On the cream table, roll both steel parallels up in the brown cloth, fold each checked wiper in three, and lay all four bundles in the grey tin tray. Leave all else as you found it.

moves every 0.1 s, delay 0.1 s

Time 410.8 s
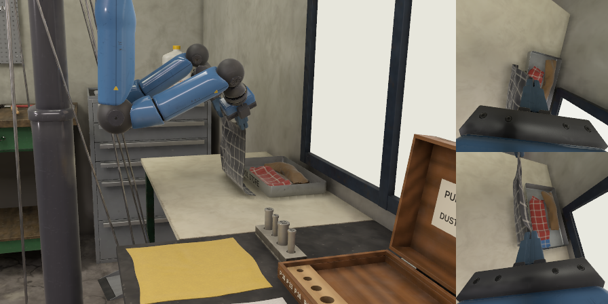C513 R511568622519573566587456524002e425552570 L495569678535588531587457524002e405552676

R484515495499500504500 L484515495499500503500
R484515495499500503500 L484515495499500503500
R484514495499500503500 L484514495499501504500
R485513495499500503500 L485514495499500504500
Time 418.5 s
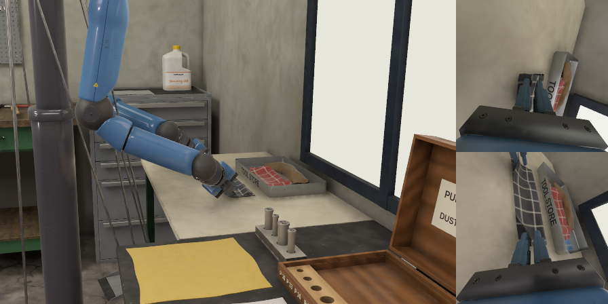C513 R504617621536551578565426518013e413550570 L489618677565565539565426517013e384549686

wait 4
R498499494 L495498497
R495498489 L489497493
R494497487500501500500 L487496492
R494496488500501500511 L488496493500500500511
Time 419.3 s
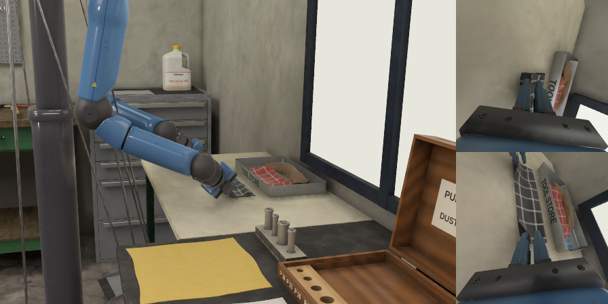C513 R503617619536551578565426518013e411549571 L487618676565565539565426517013e383549687

R497495493499499499500 L493496495499498500500
R499495498497498499500 L498495497498497500500
R500496500495495499500 L501495499496494501500
R500495501493493498500 L501495500494491502500
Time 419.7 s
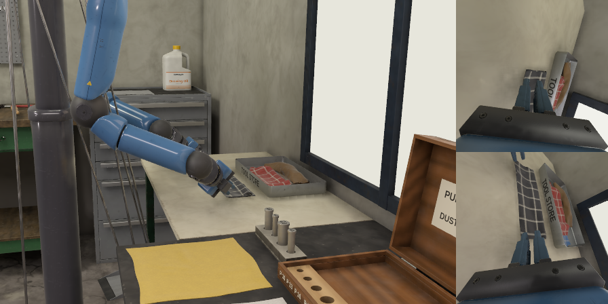C513 R501615615536552577564426520014e409549572 L483616673564566540564426520013e383548690

R500494501491491498500 L501494499493489502500
R498494501490489498500 L500493499491487501500
R499494501489489497500 L500494500490486502500
R499495502488488497500 L501495500490485502500
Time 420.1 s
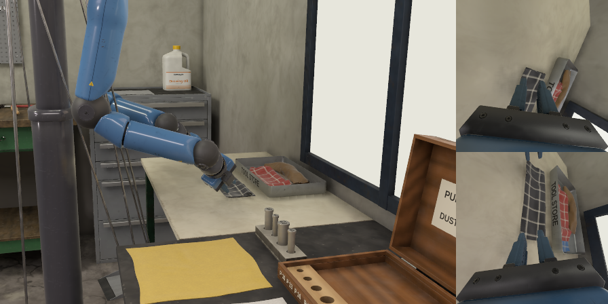C513 R501613616529560575559428535024e410549571 L484613673556571542562430535024e385549688

R500495502488488497500 L501495500490485502500
R500496502489489497520 L501495500490486502520
R499497502490489497500 L501496500491487502500
R500497502490490497500 L501497500492488502500
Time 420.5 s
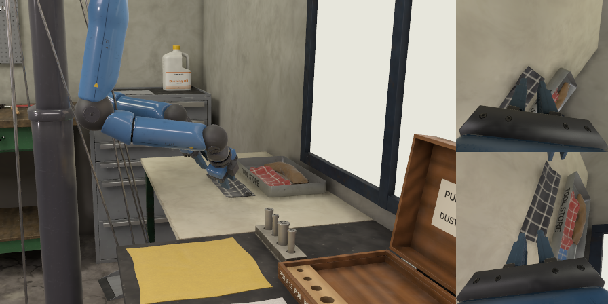C513 R501611616517573566547435560024e413550569 L484611673543581541552441562024e388550684

R501498502490490498500 L502498500492488502500
R501498503490490498500 L503498500492488502500
R501498504490490497500 L503498500492487502500
R501498504490490497500 L503498500491487501500
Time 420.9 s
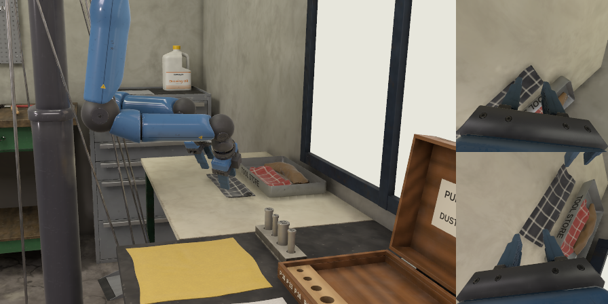C513 R501610617510582556534444576044e417551568 L485610673532587537541452577044e392551681

R502498505490490498500 L504498501491487501500
R503498505490489498500 L504498501491487502500
R502499505489489497500 L505498500491487502500
R503499506489490497500 L505498500491487502500
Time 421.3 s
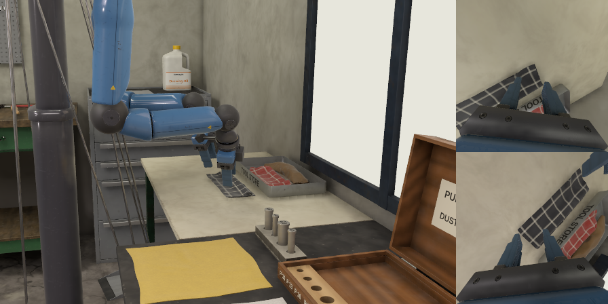C513 R502609619505590543518457588044e423551568 L487609673523592531525464590044e397552678

R503498506490490497500 L505498500491487502500
R503498506490490498500 L505499500492488502500
R503499506490490498500 L506498500492488502500
R503499506491490498500 L506498500492488501500
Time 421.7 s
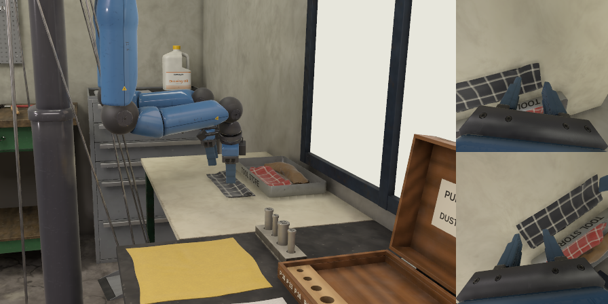C513 R503608622503596528502472596044e430552570 L489608673514597521507477597044e402552676

R503498506491491497500 L505498500492489501500
R503498505491491497500 L504499500493490502500
R503499505492492498500 L505499500494490501500
R503499505493493499500 L505499501494491501500
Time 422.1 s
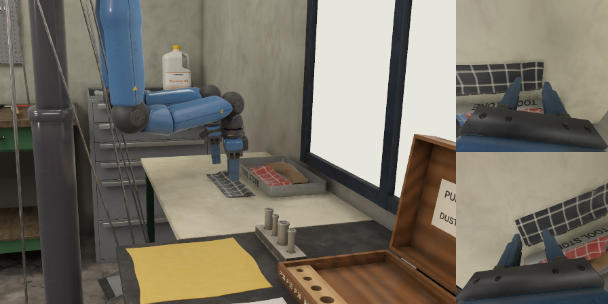C513 R505608624504599516489484598044e436552573 L491608673509599513492488599044e407552675

R502498504494494499500 L504498500494492501500
R502498504495494498500 L504498500495493501500
R502499503495495499500 L503499500496494501500
R501499502496496499500 L502499500497496501500
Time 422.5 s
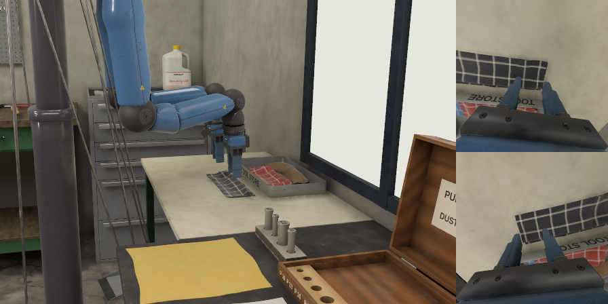C513 R506607626504600506478495598044e439552576 L493607673506600505479497598044e410552675

R501499501 L501499500498498500500
hold
hold
hold
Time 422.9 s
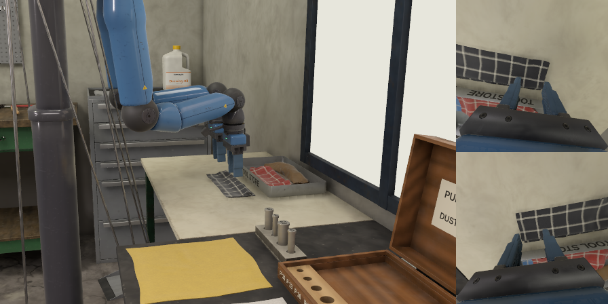C513 R507607627505600502474500596044e441552577 L494607673505600501474500596044e411552675

R501505500499500501503 L501504500500500501503
R502510500499500502500 L502510501500500502500
R503513501499500502500 L502513502500500502500
R504514501499500503500 L503515503500500502500
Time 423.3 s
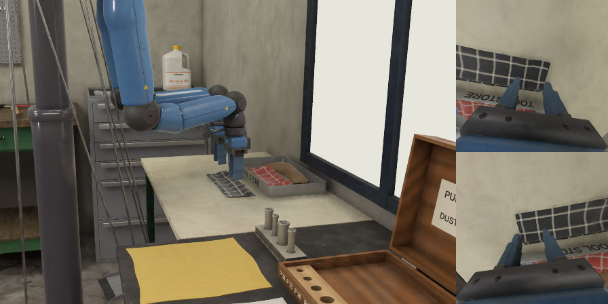C513 R507610627503600501474500596044e442552578 L495610674503600501474500596047e413552675

R503515501 L503516502500500502500
R502515500500500502500 L502515501499500502500
R501514500 L500514501
R500513500 L499513500
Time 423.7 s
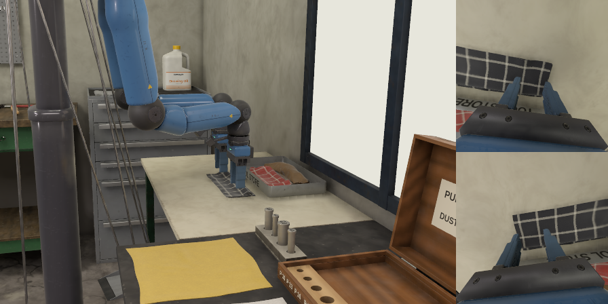C513 R509617627500600500474500596047e445551580 L496617674500600500474500596047e416552675

R499511500 L500511499
R499509500 L500509500
R500505500 L500505500
hold
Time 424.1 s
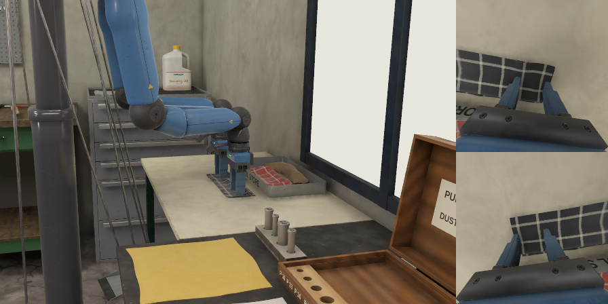C513 R508622627500600500474500596047e445551580 L496622675500600500474500596047e416552675

R500500500500500500497 L500500500500500500497
R500500500500500500496
R500499500500500500509
L500499500500500500509
hold
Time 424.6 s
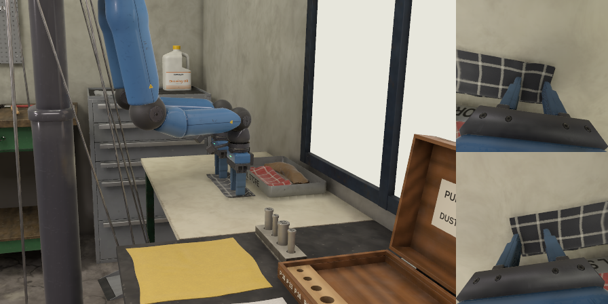C513 R509622627500600500474500596045e445551580 L496622674500600500474500596044e416552675

hold
hold
hold
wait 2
R500501500 L500501500
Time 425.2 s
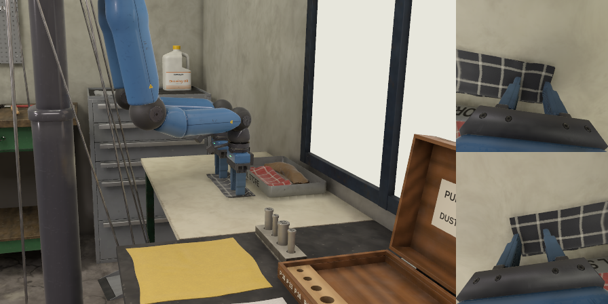C513 R509622627500600500474500596046e445551580 L496622674500600500474500596046e417552675

R500503500 L500503500
R500504500 L500504500
R499504500 L500504500
L500504500
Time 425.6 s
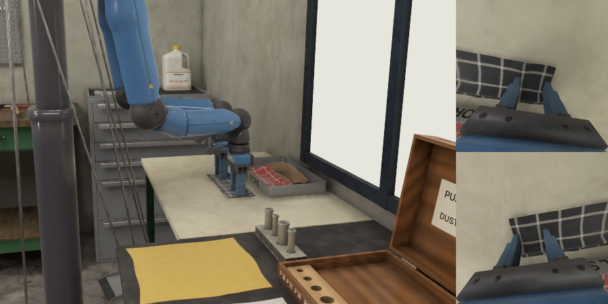C513 R509623627500600500474500596046e446551580 L496623674500600500474500596046e417551675

R500504500 L500504500
hold
L500505500
R500504500500500500496 L500505500500500500496
L500504500
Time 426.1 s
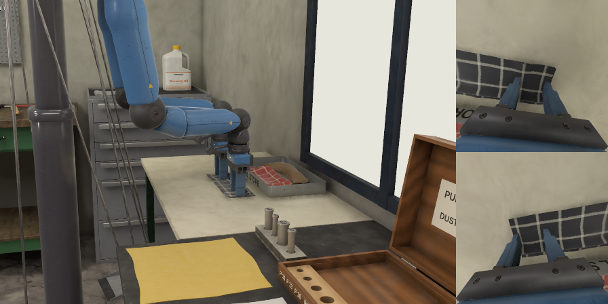C513 R509623627500600500474500596046e446551580 L496623674500600501473499596046e417551675

hold
hold
R499505501501500501496 L500504500499500500496
L500504499
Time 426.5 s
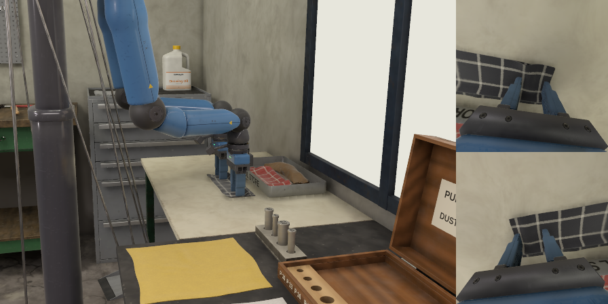C513 R509623627501600499474501596043e446551580 L496623674500600501473499596042e417551675

R499504501500500501495 L500504498500500500495
R499504502 L500505498
R499504503500500500496 L500505498499500501497
R499504503 L500504497
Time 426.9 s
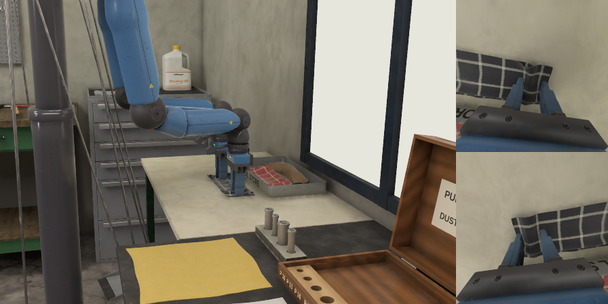C513 R508623628500600499474501597031e446551581 L496623674501600501473499596032e417551675

R499505502501500501496 L500504497499500500495
R499505502
R498504502501500501496 L500505498499500500496
R498504502 L500505497
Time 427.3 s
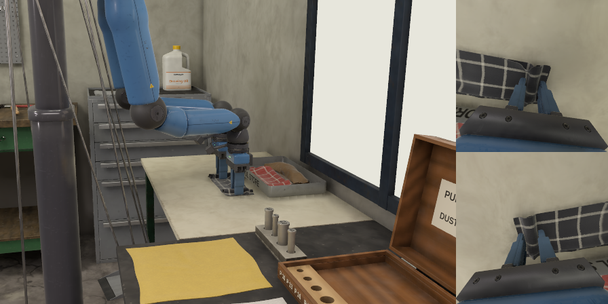C513 R508623629500600499474501597027e446551581 L496623673501600501473499596027e417551675

R499505502500500501496 L500504497499500501496
R499505503 L500504497
R499504503500500500496 L500504497500500500496
R499504502 L500505497
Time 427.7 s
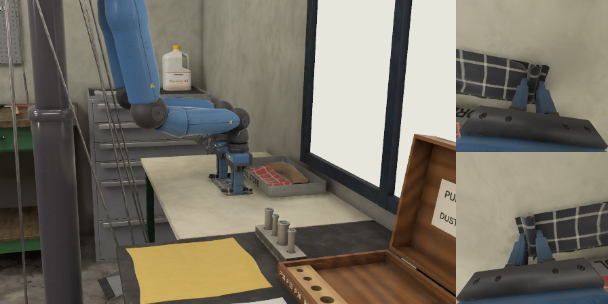C513 R508623630500600499474501597017e446551581 L497623672500600501473499596017e418551675

R498504502501500501495 L500505498499501501495
R498504502 L500504498
R499505502500500501493 L500504498499500500493
R499505503500500501493 L500505498499500500493
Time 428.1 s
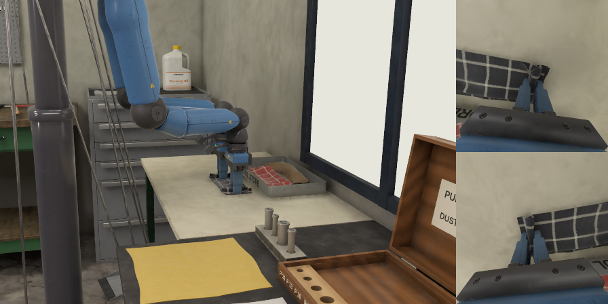C513 R508623631500600500474501597011e446551582 L497623671500600501474499597011e418551675

R499504503501500500495 L500505497500500500495
R498504504501500500495 L500505496500500500495
R498505504500500501495 L500505496499500501495
hold
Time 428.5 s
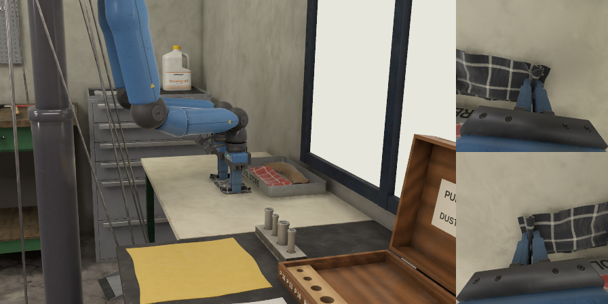C513 R507623632501600500474500597010e446551582 L497623670501600501474499596010e418551675

hold
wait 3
R500499500 L499499500499500500500
R500492500 L499492500
R500486500 L500485500499500500500
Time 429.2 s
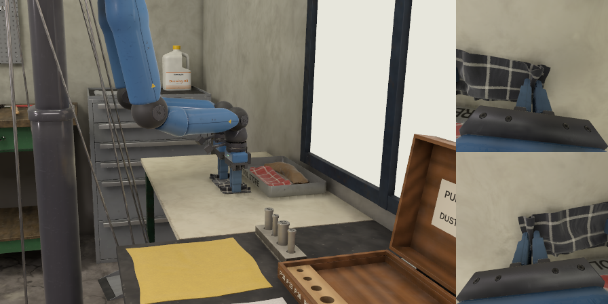C513 R507623632500600499474501597010e447551582 L497623669500600501474499596010e418551675

R501481500501499500500 L499481500
R502479500 L501479501500500499500
R505478501500500499500 L505478502
R510477504500500497500 L510477504501500498500
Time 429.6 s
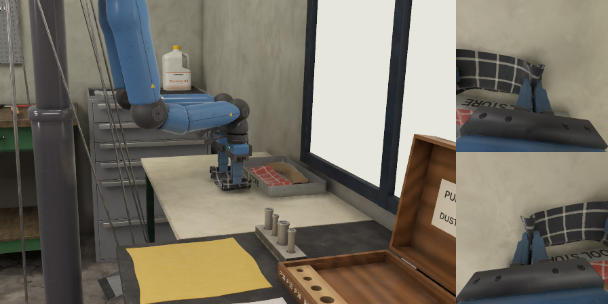C513 R508616633500600501473499596010e446551581 L497616670500600500474500596010e417551675

R515477506501500497500 L514478506501500497500
R517481506501500498500 L516481508
R517485506 L517485508500500499500
R519489507500500499500 L519490508501500499500
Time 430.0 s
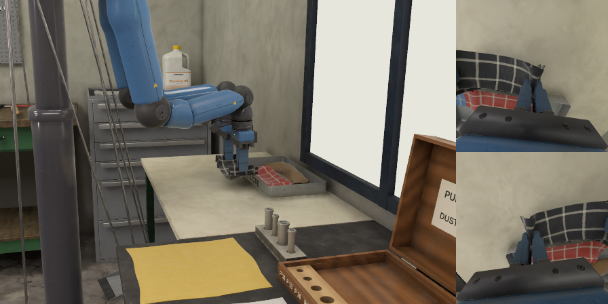C513 R513605634504600502473499596010e449550584 L503605672504600500474501597010e421551675

R520493508 L520493508
R522495509 L522495509
R525496509 L524496510
R525497509 L524497509
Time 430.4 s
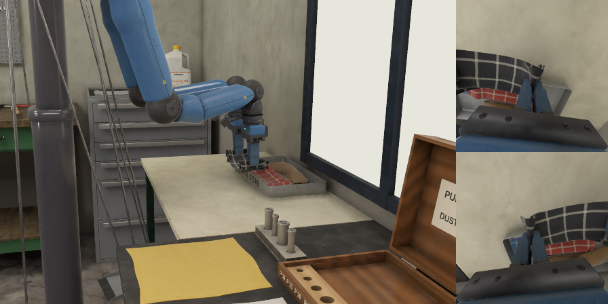C513 R521601637504600502473500596010e456548589 L511601675505600501474500597010e430549675

R523498509 L523498508
R519501508 L520500508
R517505506500500500500 L517503507499500500500
R516510505500500501500 L515506506499500501500
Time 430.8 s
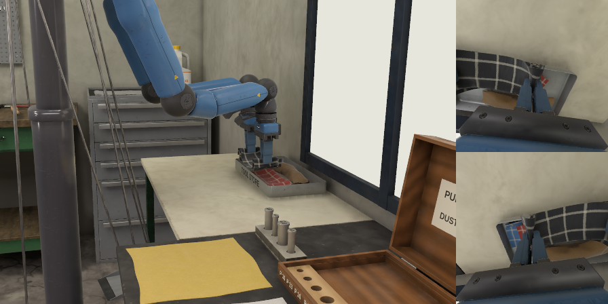C513 R533601641504600502473500596010e465544594 L523601679505600501474500597010e440545676

R514513505 L514508505
R511513505499500501500 L512509504500500501500
R508511504499500502500 L509508503500500502500
R505506502
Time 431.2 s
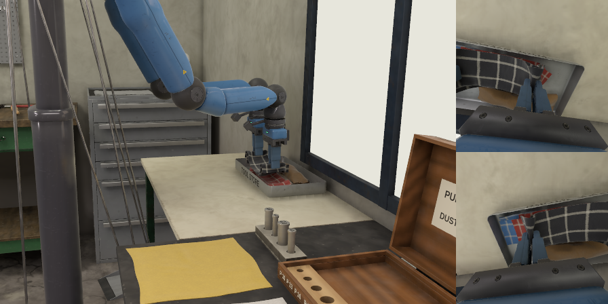C513 R539606643502600501473500596010e472539598 L529604681503600500474500597010e447542677

hold
L499499500
hold
L500500500
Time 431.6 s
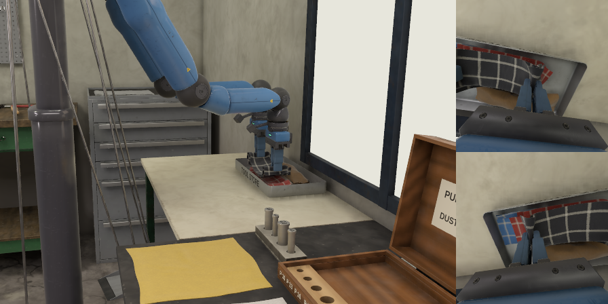C513 R541608644501600501473500596010e474538599 L530605681502600500474500597010e449541678

hold
R500501499
R500502497
R501503496 L500501500499500501500
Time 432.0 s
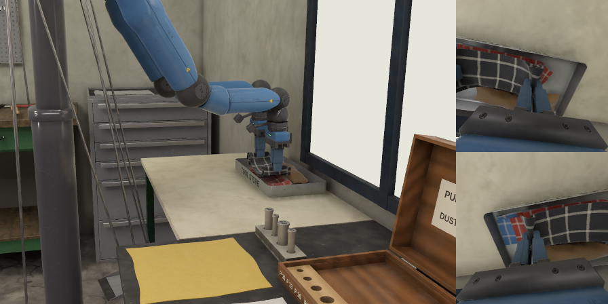C513 R541608644501600501473500596010e474538599 L530605681502600500474500597010e449541678

R502504494 L501501500
R502504494 L501501501
R501505495499500501500 L500502501
R501505497 L500502500500500501500
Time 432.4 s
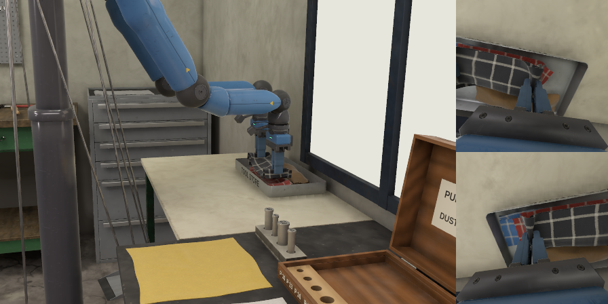C513 R541610641501600501473500596010e474538598 L531606682501600499474501596010e451540678

R501505499501501500500 L499503501
R500505499502501500500 L499503502
R499505499502500501500 L499504502
R499505499 L499504502
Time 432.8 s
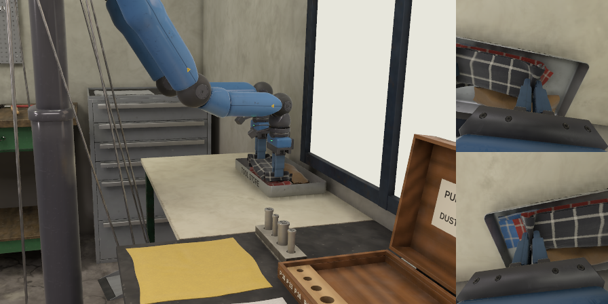C513 R542612641500600502474499597010e475538598 L531607682500600499474501597010e451540678

R500505500501500500500 L499504503
R500505500501500500500 L499504504
R500506500 L499503504
R499506501 L499503504
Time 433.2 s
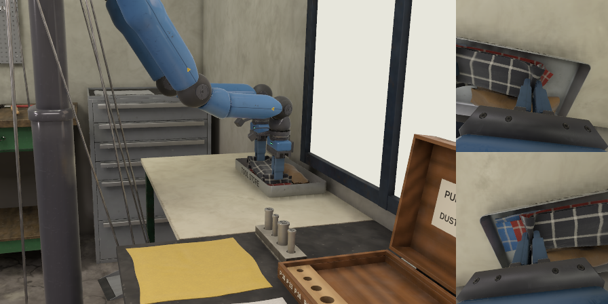C513 R541614641499600504474496596010e476538597 L530609682500600499474501597010e451540678

R498505502 L498503505
R499505503 L498503505
R499505503 L499502504
R499503502 L499501503
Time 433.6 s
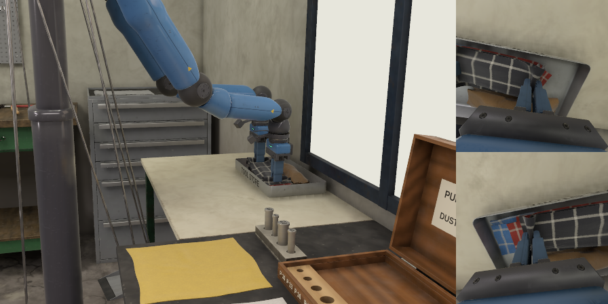C513 R541617643499600505474495596010e476537599 L530611684500600499474501597010e451540679

hold
R500500500
hold
hold
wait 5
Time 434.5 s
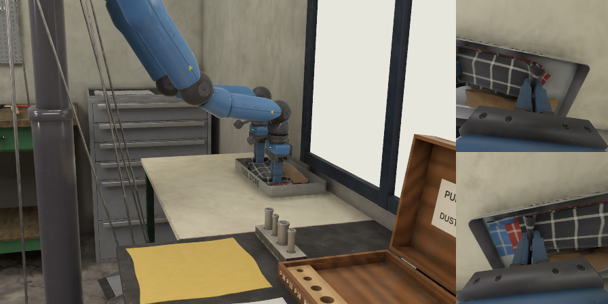C513 R541618643499600504474496596010e477537599 L530611684500600499474501596010e451540679

hold
R500500500500500500510
R500499500500500500505
R500499499
R500500499
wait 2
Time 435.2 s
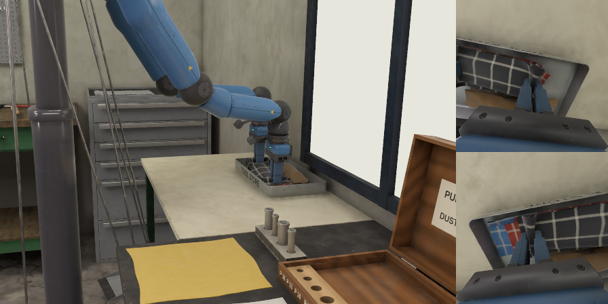C513 R541618643499600504474496596015e477537599 L530611685500600499474500596010e451540679

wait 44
R500500500500500500504
R499500501
R499500502500500500509
R499500503
R499500503500500500505
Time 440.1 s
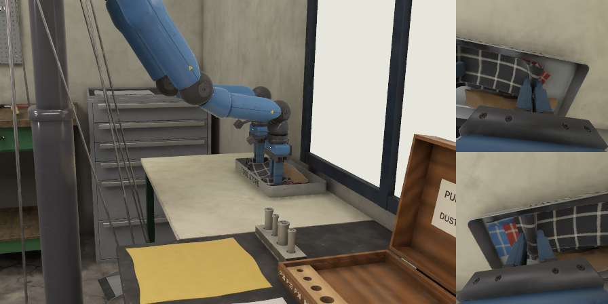C513 R541618644499600504474496596024e477537599 L530611685500600500474500596010e451540679

R499500502 L500500500
R499500502500500500504
R499500502
R499500502500500500505
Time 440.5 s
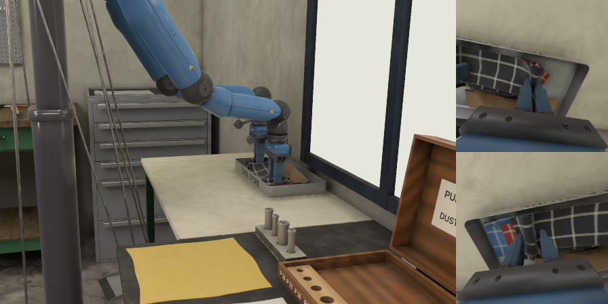C513 R540618645499600504474496596033e477536600 L530611685500600500474500596010e451540679

R499500502
R499500502
R499500503
hold
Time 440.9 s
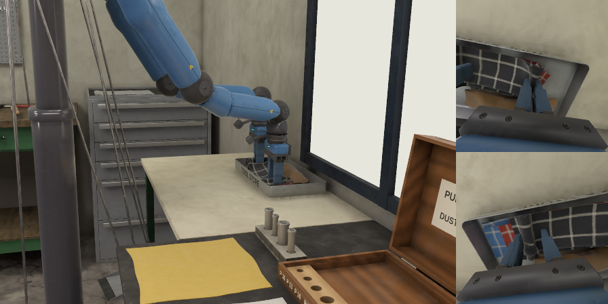C513 R540618646499600504474496596038e477536601 L530611685500600500474500596010e451540679

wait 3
L500500501
L499500503
L498500504
R499501501 L498501504
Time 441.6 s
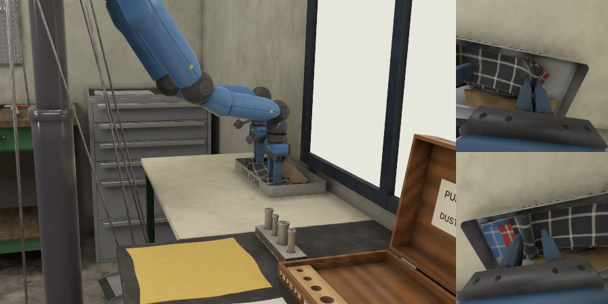C513 R540618646499600504474496596038e477536601 L530611685500600500474500597010e451540679

L499501504
R500500500 L499501503
L498501503
L498501504
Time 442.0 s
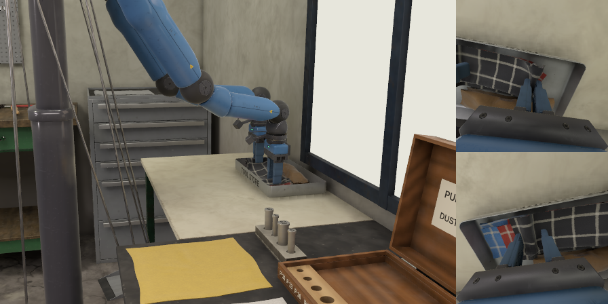C513 R540618647499600504474496596038e477536601 L529612687500600499474500596010e451540680

L499501504
L499501504
L498501504
L498501503
